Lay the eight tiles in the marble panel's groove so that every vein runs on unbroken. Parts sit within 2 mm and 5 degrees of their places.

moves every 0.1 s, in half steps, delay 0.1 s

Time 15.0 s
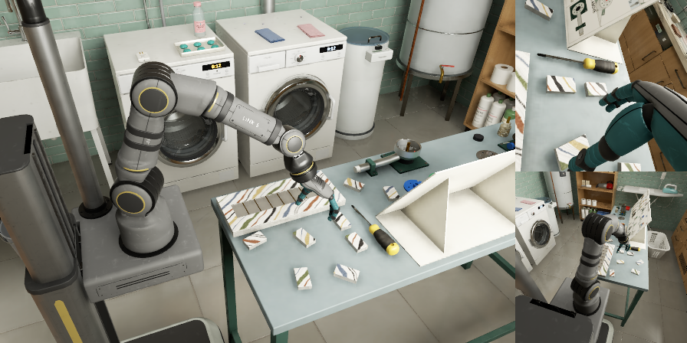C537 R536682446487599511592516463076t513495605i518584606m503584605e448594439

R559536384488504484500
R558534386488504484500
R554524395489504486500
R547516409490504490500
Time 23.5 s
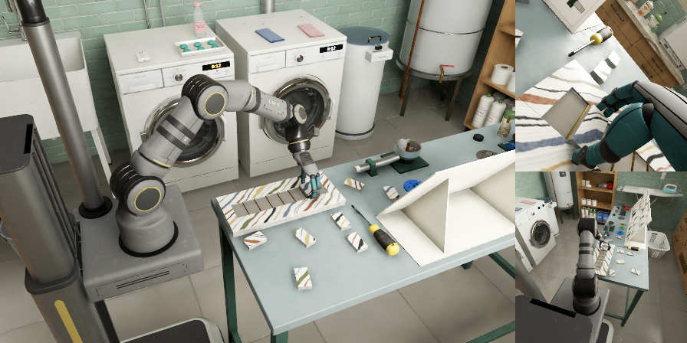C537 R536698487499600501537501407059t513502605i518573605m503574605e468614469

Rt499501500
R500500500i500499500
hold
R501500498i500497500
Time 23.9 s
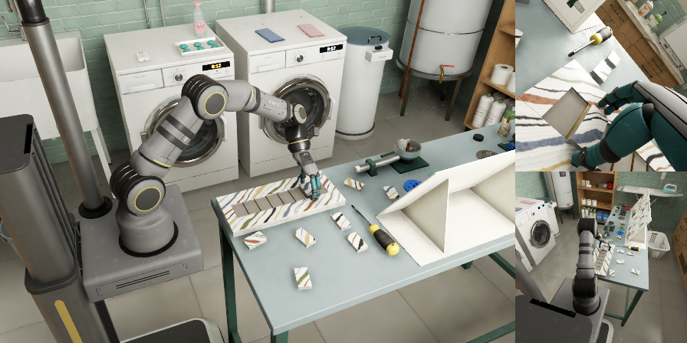C537 R536697488499600500537501407065t513501605i518580605m503578605e468614469

R501500498m501503500
hold
Rm501501500
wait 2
R500486500t500494500i500506500m500506499e500494490
R501472498m500507499
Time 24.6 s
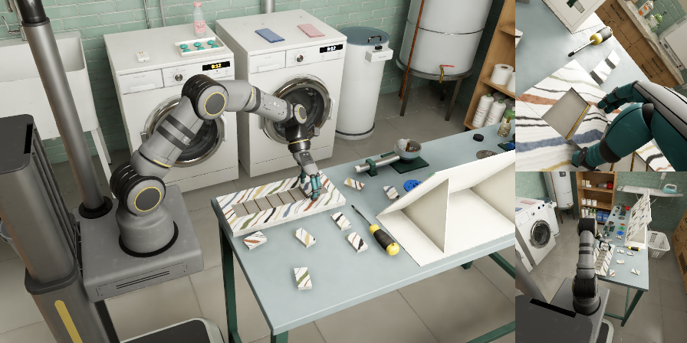C537 R536697487499600501537501407065t513501605i518578605m504580605e468614469

R507458486m499504500
R515454474500498500500m499500500
R526464453m500498500
R538480434500498500500m500498500
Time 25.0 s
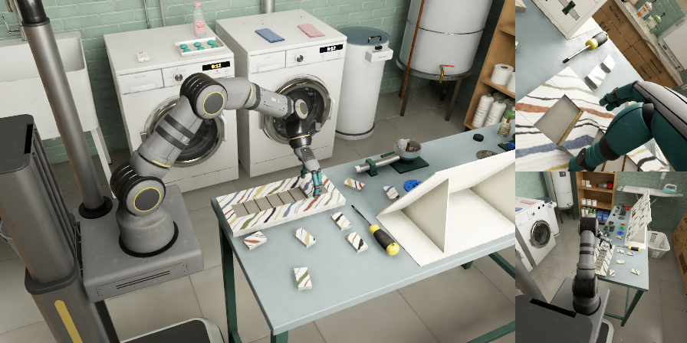C537 R537692486499600501537501407077t512495605i518584605m503586605e468612467

R550492413500496500500
R558498396
R564498387500496498500
R565498382500496498500
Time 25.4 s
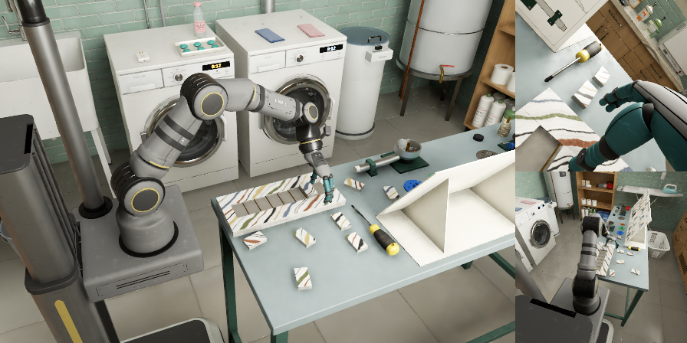C537 R544690474499600501539501408076t512495605i518584605m503584605e469610462

R567498380500496498500
R567500382500496498500
R561500391500496498500
R554502403
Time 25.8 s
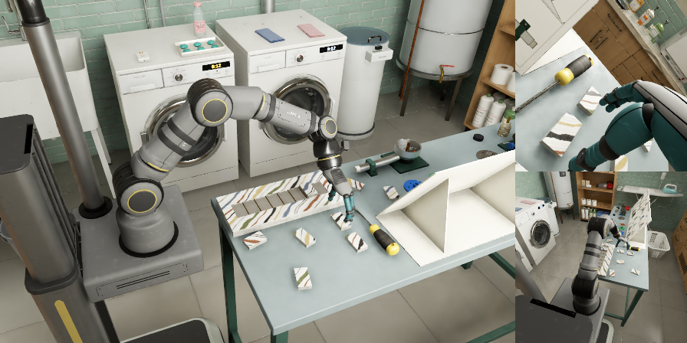C537 R554690455500600501541501409076t512495605i518584605m503584605e473611456

R541512427500496500500
R529524446
R517528467
R509524484
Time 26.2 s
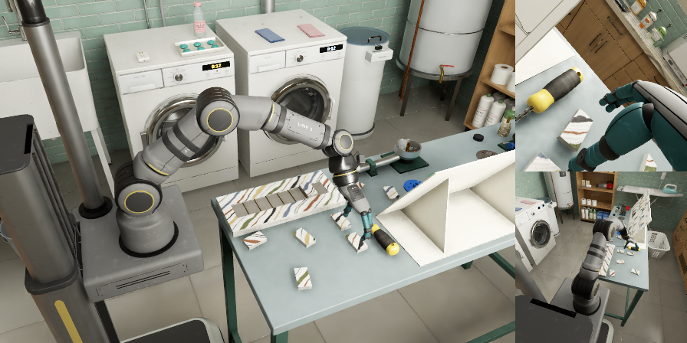C537 R562691442499600500543501410076t512495605i518584605m503584605e477614451

R504516493500500498500
hold
hold
R500500500
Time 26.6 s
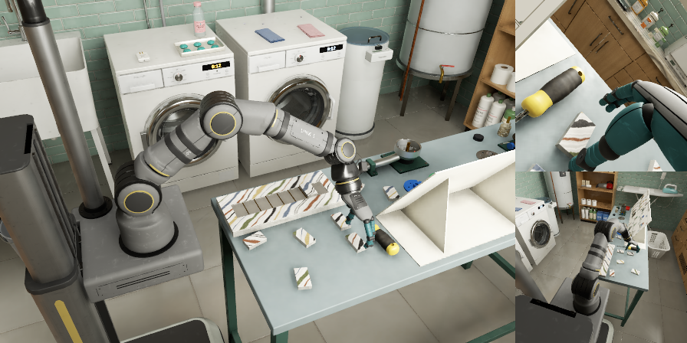C537 R563695439500600500543500410076t512495605i518584605m503584605e479615451

hold
hold
R500514500t500504500i500495500m500495500
R500530500
R500540500t500504500i500495500m500495500
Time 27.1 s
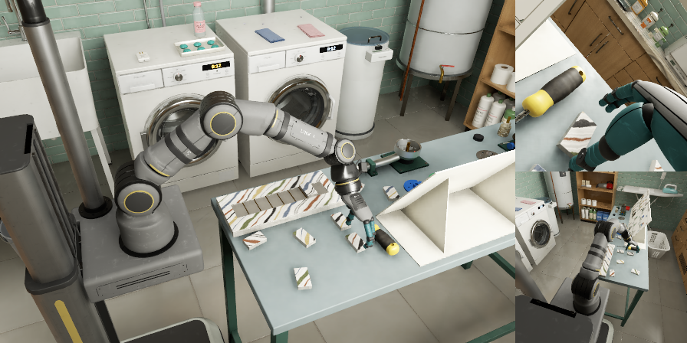C537 R563696440500600500543500410072t513497605i518581606m503581605e479615451

R500538500t500503500i500496500m500495500
R500530500t500504500i500495500m500495500e510512498
R500520500i500495500m500495500e507508496
Rt500503500i500495500m500495500
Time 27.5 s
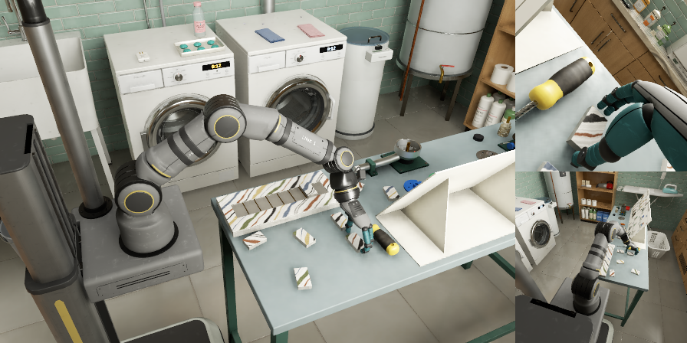C537 R563702440500600500543500410061t513501605i518575605m504575605e480618452

Rt500503500i500495500m500495500
Rt500503500i500495500m500495500
Rt500503500i500495500m500495500
Rt500499500i500499500m499500500
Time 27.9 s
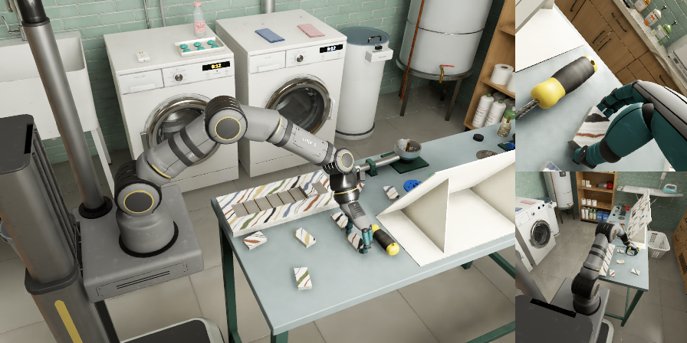C537 R563702440500600500543500410054t513504605i518570605m504570605e481618451

Rt500504500i500498500m500499500
Rt500509500i500496500m500499500
R500500498t500512500i500494500m500497500
hold
Rt501511499i500492499m500495499
hold
R500498500
R500484500
R498468500
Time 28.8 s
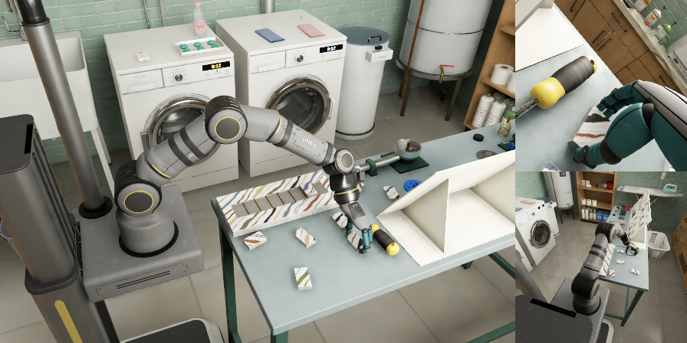C537 R563702440500600500543500410052t513505604i518569605m503569605e481618451

R489448507
R477436516
R460432530500502500500
R442436542
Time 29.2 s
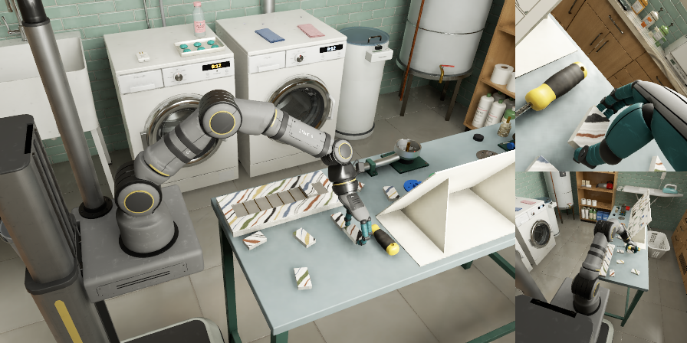C537 R561694441500600500543500410052t513505604i518569605m503569605e478615451

R422456555
R409476566500504502500
R398490573
R394496576500504502500
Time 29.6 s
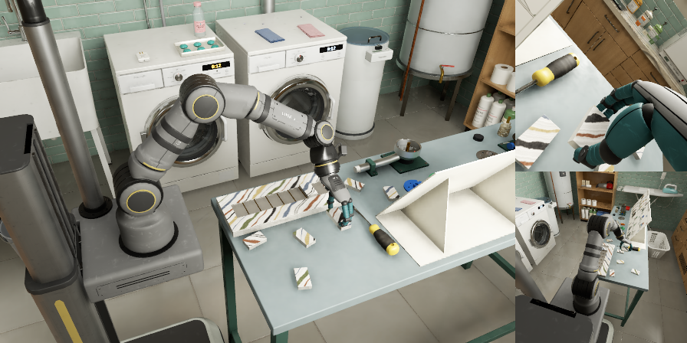C537 R549688450501600500542500409051t513505604i518569605m503569605e469606453

R392498574498504500500
R392500576
R394500576500504500500
R396502575500504502500
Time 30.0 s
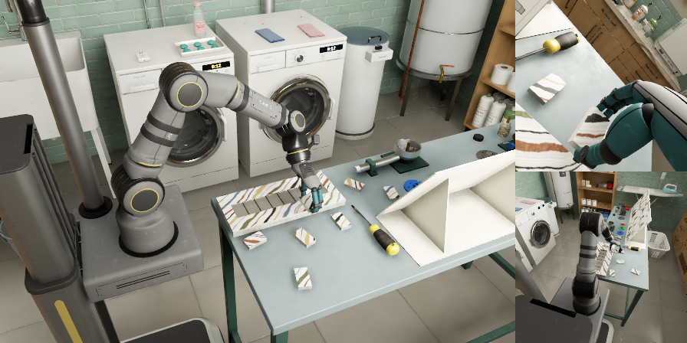C537 R531687463501600500540499408051t513505604i518569605m503569605e459600455

R403506568500504502500
R415512559
R433522546
R452530534500502502500
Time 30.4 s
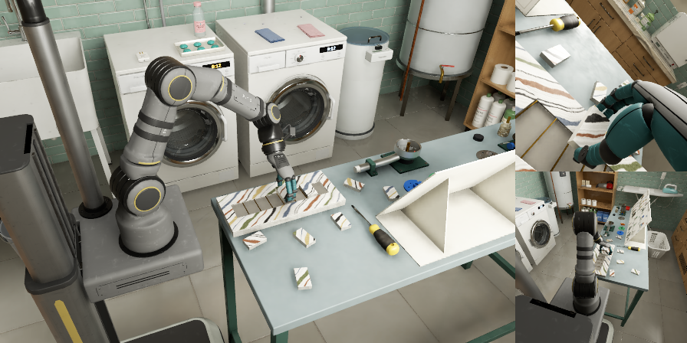C537 R516689474501600500538500408051t513505604i518569605m503569605e453598457

R472530519
R488526509
hold
R500508500t500512500
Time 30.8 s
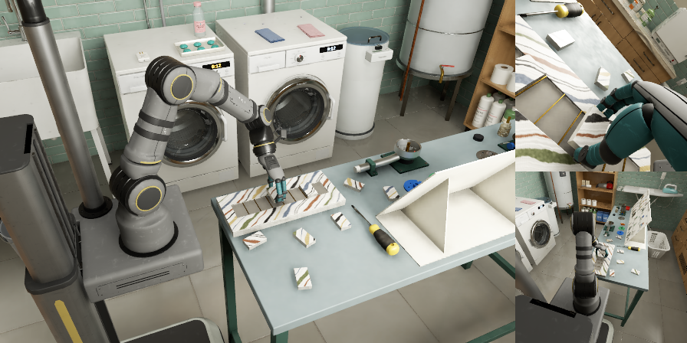C537 R511693477500600500538500407051t513505604i518569605m503569605e452598459

hold
hold
hold
R500506498505500497500
R500512498511500493500
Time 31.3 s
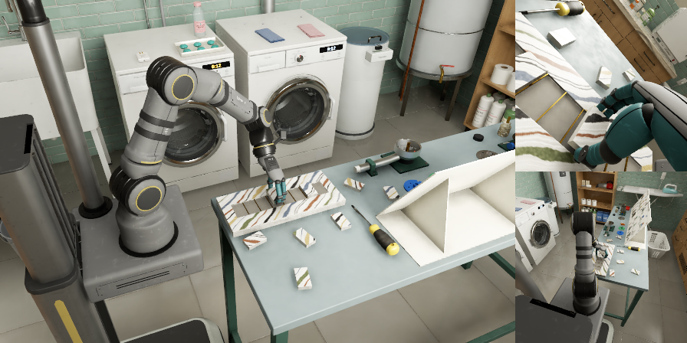C537 R511694477500600500538500407051t513505604i518569605m503569605e453599459

R500516498
R501516498
R502512500
R501508498
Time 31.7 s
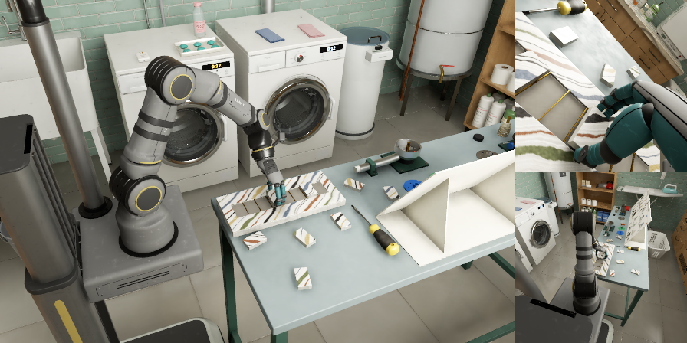C537 R511696477503600505538503407051t513505604i518569605m503569605e452598459

hold
R499502496
R500502498495500503500
R500502500489500507500
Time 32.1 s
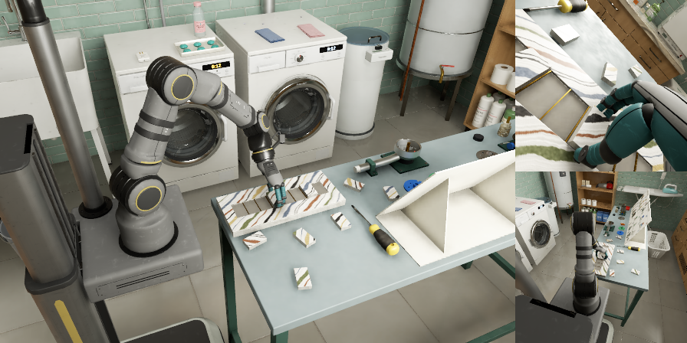C537 R511697477503600505538503407051t513505604i518569605m503569605e453599459

hold
hold
hold
hold
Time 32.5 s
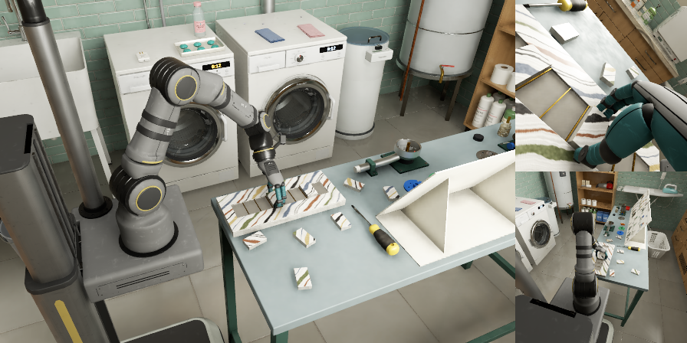C537 R511698477500600500538500407051t513505604i518569605m503569605e454600461

Rt500509500i499495500m501497500
Rt500503500i500498500m500499500
Rt500499500i500501500m500501500
Rt500499500i500501500
Rt500498500i500502500m500502500
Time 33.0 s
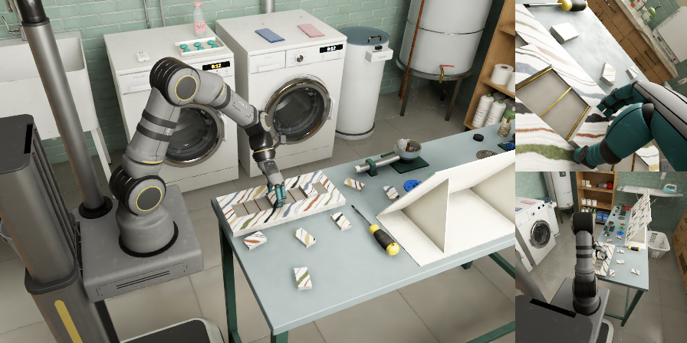C537 R511698477500600500538500407053t513504604i518569605m504570605e454600461

Rt500498500i500503500m500503500
Rt500495500i500507500m500508500
Rt500497500i500507500
R502500500t500499500
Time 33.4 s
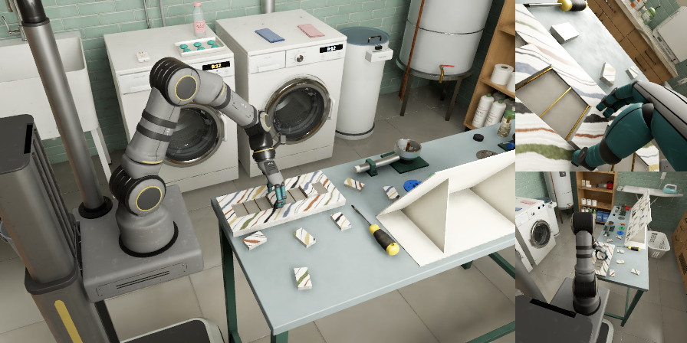C537 R511698477500600500538500407059t513501604i518573605m504573605e454600461

Rt500502500m500503500
Rm500501500
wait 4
R503500497m500500501
hold
hold
hold
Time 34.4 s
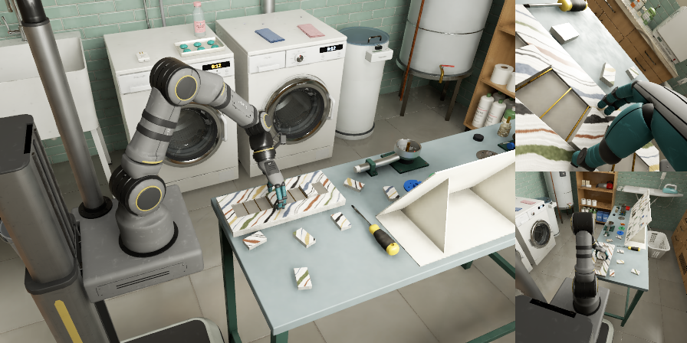C537 R511698477500600500538500407064t513501604i518578605m503577606e454600461

hold
R502488500t500495500i500505500m500507500
R501474498t500494500i500506500m500509500
R503458485500502500500m500507499
R505452470500504500500m500502499
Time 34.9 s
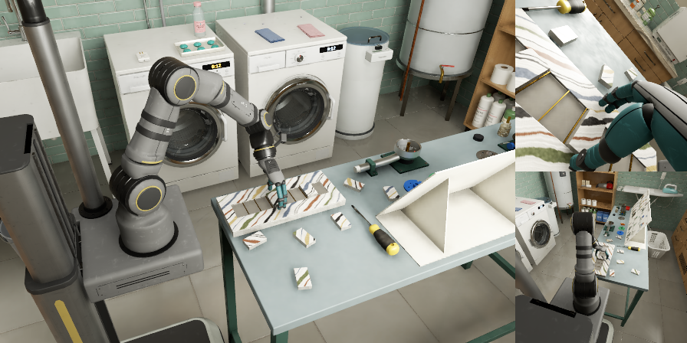C537 R511695477500600500538500407075t513496604i518583605m503584606e454599460

R512462446500506500500m500499500
R517478424500508502500
R524492398500512500500
R526498381500514500500
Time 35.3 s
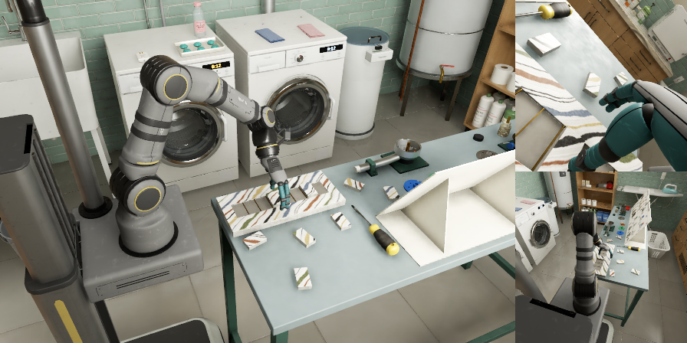C537 R513690468500600500534500406077t513495604i518584605m503584605e451597455

R527500369498516500500
R528498364500516500500
R530498364500516500500
R530498362500516500500
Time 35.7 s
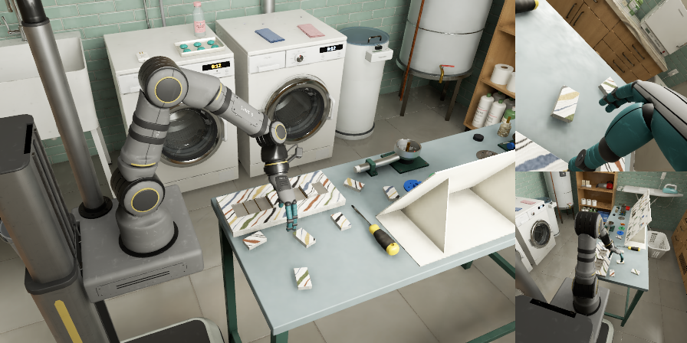C537 R518690447500600500526500403076t513495604i518584605m503584606e450595450

R528500362500516500500
R528500364498514500500
R527500377498514499500
R522502392500512498500e525508476
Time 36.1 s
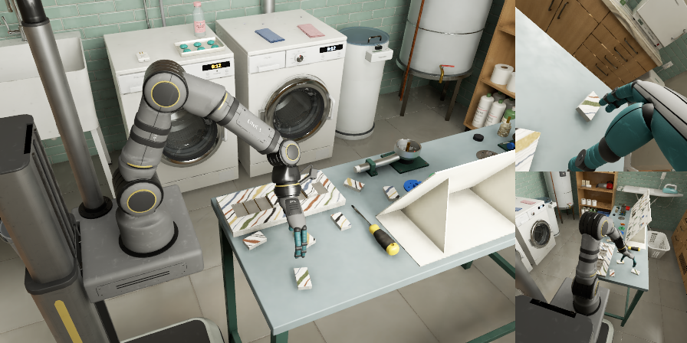C537 R522690425500600500518500402076t513495604i518584605m503584606e452595446

R518512416500510498500e526512480
R512524438500508500500
R508528463
R504524481
